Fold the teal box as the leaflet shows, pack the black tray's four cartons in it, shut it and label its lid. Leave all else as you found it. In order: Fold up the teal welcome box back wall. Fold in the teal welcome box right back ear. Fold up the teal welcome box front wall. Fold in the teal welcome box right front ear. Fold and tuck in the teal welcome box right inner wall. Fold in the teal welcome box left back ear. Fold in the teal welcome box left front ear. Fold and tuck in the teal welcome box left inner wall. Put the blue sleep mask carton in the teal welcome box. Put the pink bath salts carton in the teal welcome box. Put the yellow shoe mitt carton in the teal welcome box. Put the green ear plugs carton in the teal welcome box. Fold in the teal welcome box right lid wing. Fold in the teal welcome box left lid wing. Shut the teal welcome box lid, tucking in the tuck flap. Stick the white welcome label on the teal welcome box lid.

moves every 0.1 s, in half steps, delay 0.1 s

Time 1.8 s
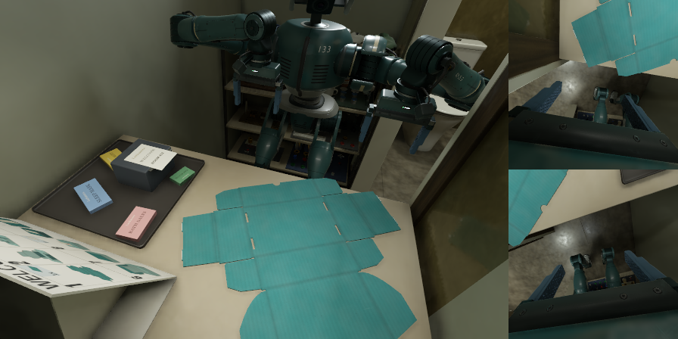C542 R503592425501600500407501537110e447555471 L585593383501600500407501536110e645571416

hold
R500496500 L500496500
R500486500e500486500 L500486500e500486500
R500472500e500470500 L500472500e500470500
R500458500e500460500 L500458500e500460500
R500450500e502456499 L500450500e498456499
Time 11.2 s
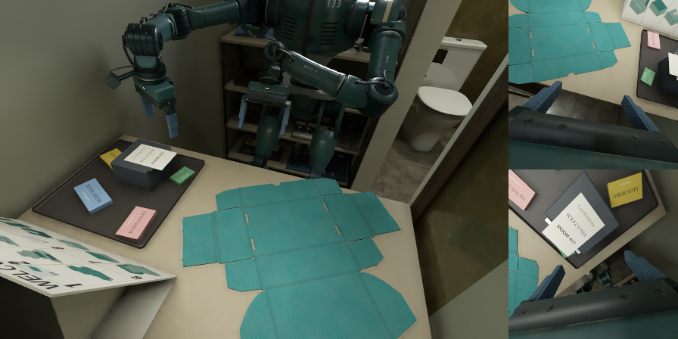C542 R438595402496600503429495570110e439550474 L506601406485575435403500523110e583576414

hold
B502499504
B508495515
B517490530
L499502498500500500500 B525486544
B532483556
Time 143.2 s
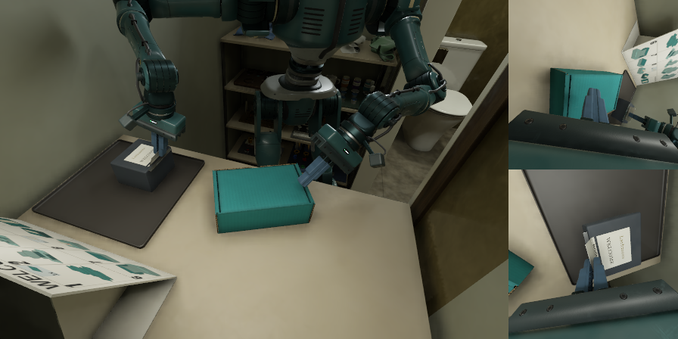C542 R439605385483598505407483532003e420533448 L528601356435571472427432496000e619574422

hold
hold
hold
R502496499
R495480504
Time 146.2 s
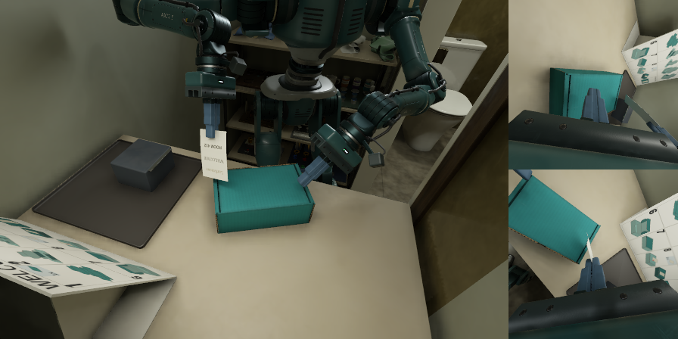C542 R480582370500587451449458425000e422534443 L528601356436571472427432496000e619574422

R590520472471444529500e526526438
R589520470469444530500e530528439
R584520474472448527500e534526444
R553510483482468518500e520520467
R517502495493488506500e509504489
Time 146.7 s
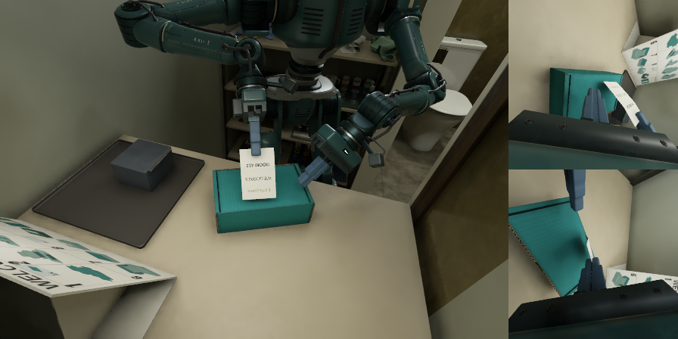C542 R505588361510572432506431428000e430542426 L528601356436571472427432496000e619574422

R500500500e499500502
Re499500502
hold
hold
R497508503
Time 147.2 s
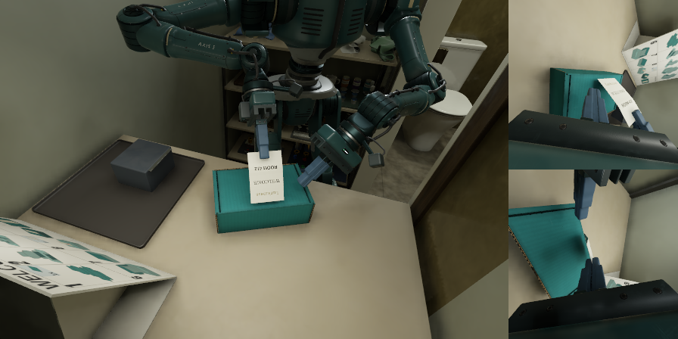C542 R507588361512571430512429430000e431543425 L528601356436571472427432496000e619574422

R493518506
R494522508
R495522512
R495522518
R495522520
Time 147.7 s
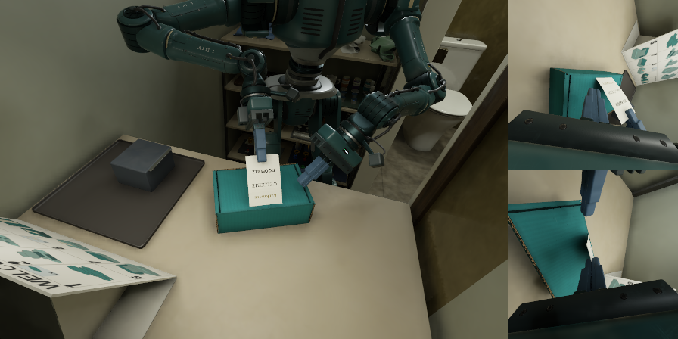C542 R506593362512571430512429430000e430544427 L528601356436571472427432496000e619574422

R497524520
R497526520 L496502499
R497524518 L475510493
R498520513 L450516485
R498520509 L439520482
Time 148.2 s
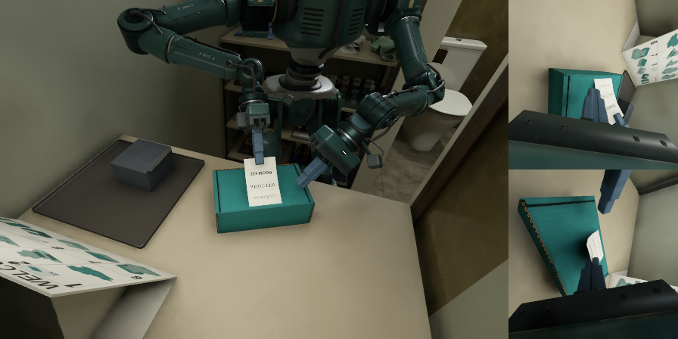C542 R505600368511571430512429430000e429545429 L524603355435571472427432496000e613573421

R498520509 L443520483
R498520507 L459522489
R500520506 L475524493
R500522506 L487526498
R501520504499500498514 L493522498
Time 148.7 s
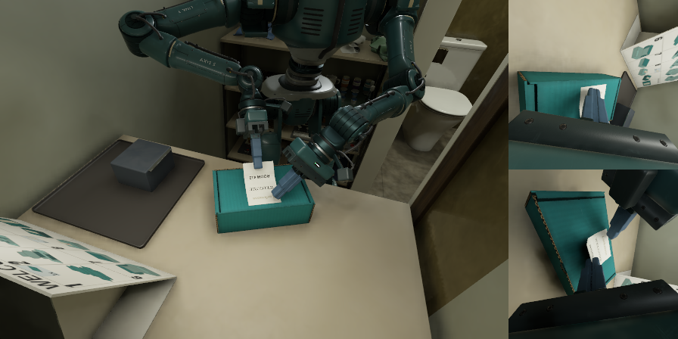C542 R504605370511571430512429430000e429547430 L513609351436571472427432496000e602572420

R501510502500500500509 L496514499
R500498500500500500513 L498512501
R499494498
R499494502
R497496518
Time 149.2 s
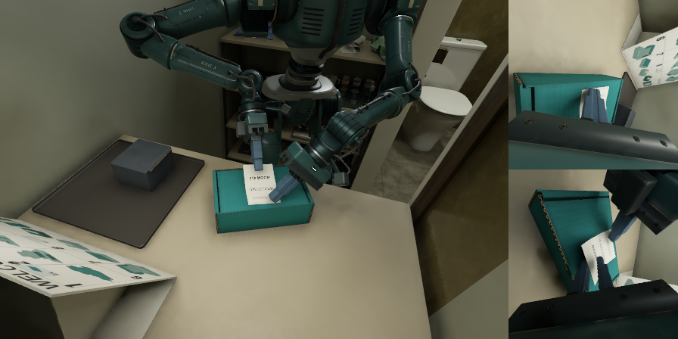C542 R504606371512570430512429431016e429548430 L512610351435570471427432497000e601573421

R492496531
R490498538
R488496537504502501507
R464490519519506501500
R438484501534508501513
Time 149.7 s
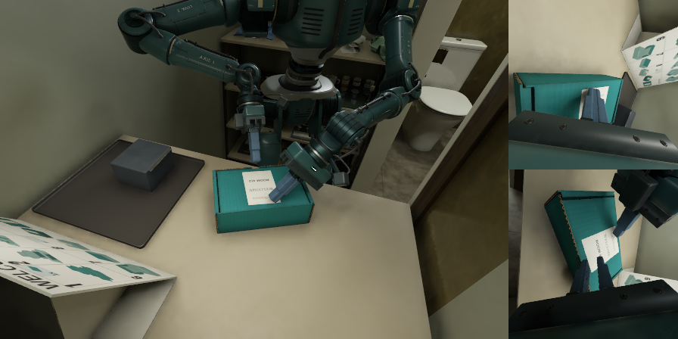C542 R502605379511573432511431428021e425544436 L512610351435570471427432497000e601573421

R426480490541510499500
R430478487541512499500
R458484491527508499500
hold
hold
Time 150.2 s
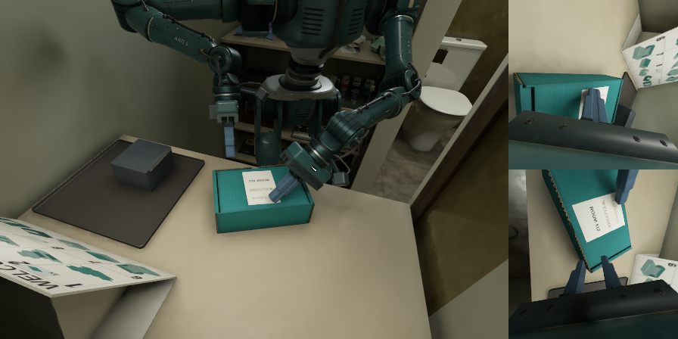C542 R487600377507589455504455411030e422536443 L512610351435570471427432497000e601573421

hold
R470490482510508499508 L493500510
R438478464518516499515 L486490523
R427472456522520498500 L472490541
R430472458522520498512 L467496551
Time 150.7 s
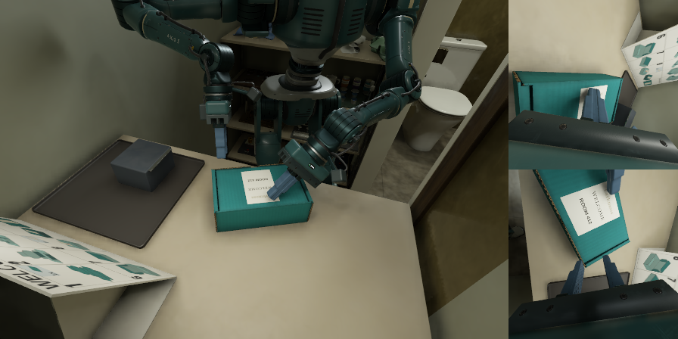C542 R478597372505593463496463407044e422535443 L510609354436571472427432496000e602574421

R429472456522520498500 L477510536
R429474456522520498508 L492520515e501506504
R430472458522520498500 L499508502
R436474460520518498500 L499498504
R460484476513512501500 L497494526
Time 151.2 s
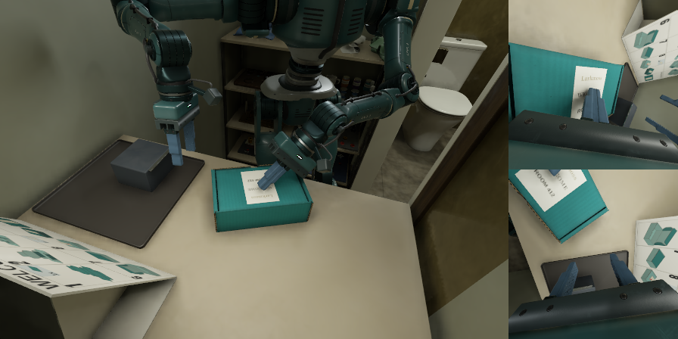C542 R459589361503598483478484404060e424536436 L506610361435571471427432497000e602575422

L492494546
L493500548
L495510539
L497514520
L500514506
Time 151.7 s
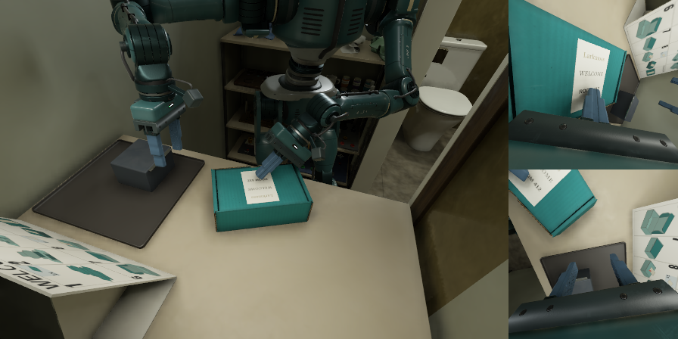C542 R456587359502599486475487404060e425536435 L505610370436571471427432496000e605579425

hold
hold
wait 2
R499500498
R497500497
hold
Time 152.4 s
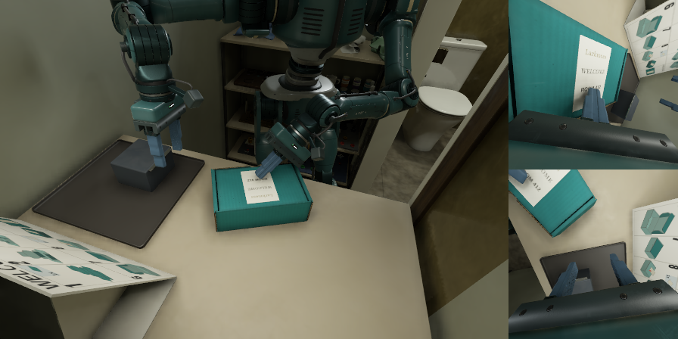C542 R456588359502599486474487404060e425536435 L504610371435570471427431497000e605580425

hold
hold
L509488504
L525464507501500496514
L552456514493498490509
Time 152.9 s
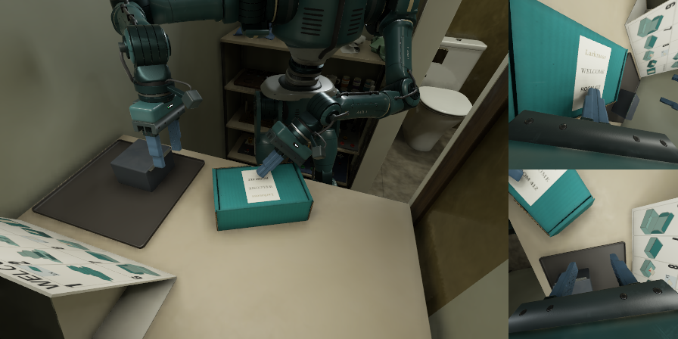C542 R455588359502599486474487404060e425536435 L507607372436571471427432497002e607579425

L578470525486496481514e568490497
L592480532483496476500e577488501
L597484533483496476514
L597486534485496475500
L597484533484494473508
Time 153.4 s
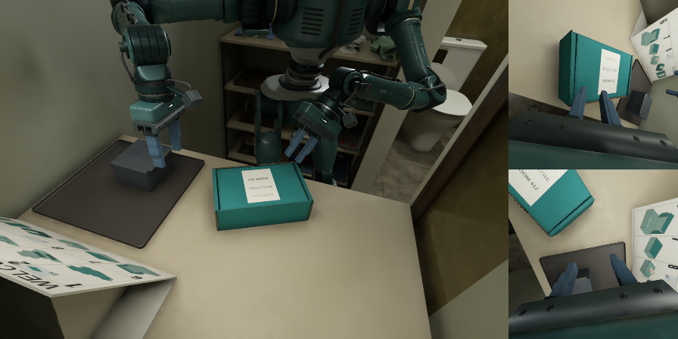C542 R456588359502599486475487404060e425536435 L528601379450576459416446502024e623578425

L597484533482494474500
L599486532482496474508e569480516
L599486532482496474500e568476518
L592484530483494476500e560478520
L557490519
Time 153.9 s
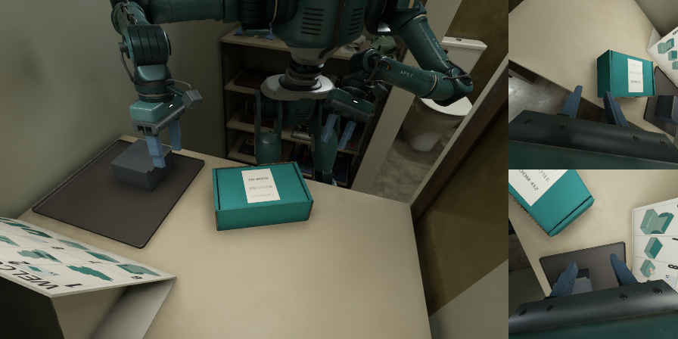C542 R456587359502599486475487404060e425536435 L555597388471577444405468505040e642574430

L521498507498500494500
hold
hold
hold
hold
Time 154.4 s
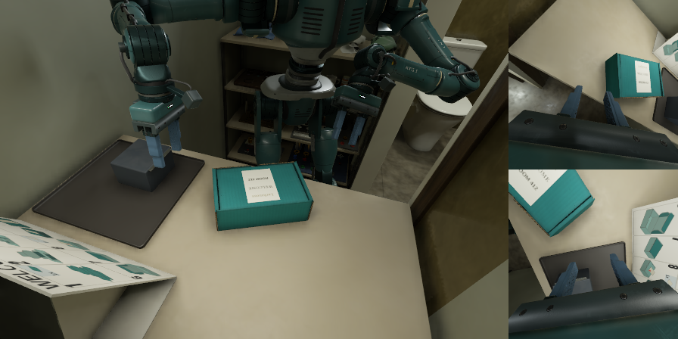C542 R456588359502599486474487404060e425536435 L560596390475577442404472505040e647572432

hold
hold
hold
hold
hold
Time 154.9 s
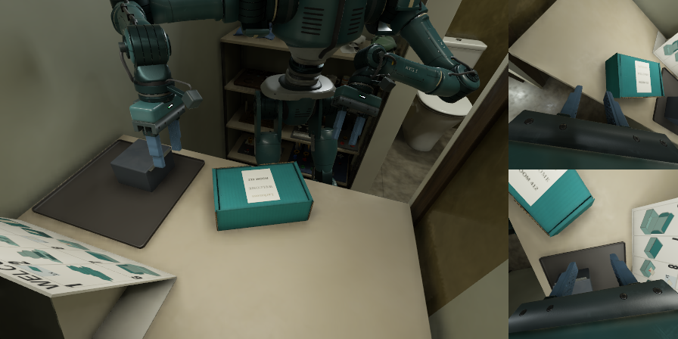C542 R456588359502599486475487404060e425536435 L560596390475577442404472505040e647572432

done
